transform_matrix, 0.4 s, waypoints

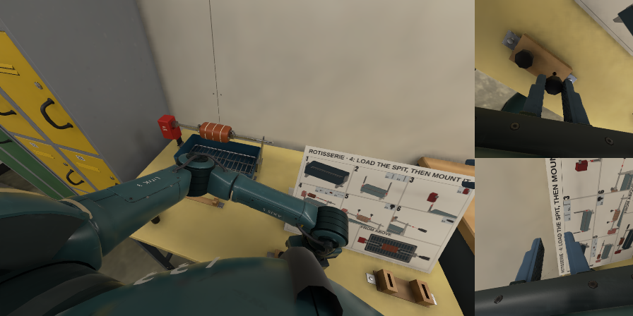R 429 -320 361, 75 14 -65, -63 -13 -76, 30. L 302 -100 59, 0 0 -100, 40 -91 0, 23. Base. Head 18 44. Camera 108 25 595, 68 22 -69, 31 -95 0
right matrix: 0.192 -0.633 0.750 0.429 -0.981 -0.127 0.144 -0.320 0.004 -0.763 -0.646 0.361; gripper: 0.030
left matrix: 0.915 0.404 -0.005 0.302 0.404 -0.915 -0.001 -0.100 -0.005 -0.001 -1.000 0.059; gripper: 0.023
base: 0.000 0.000 0.000
head: 0.313 0.768

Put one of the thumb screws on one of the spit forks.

right matrix: 0.192 -0.633 0.750 0.430 -0.981 -0.127 0.144 -0.320 0.004 -0.763 -0.646 0.362; gripper: 0.031
left matrix: 0.791 0.612 -0.002 0.297 0.612 -0.791 0.003 -0.049 0.000 -0.003 -1.000 0.129; gripper: 0.000
head: 0.312 0.767
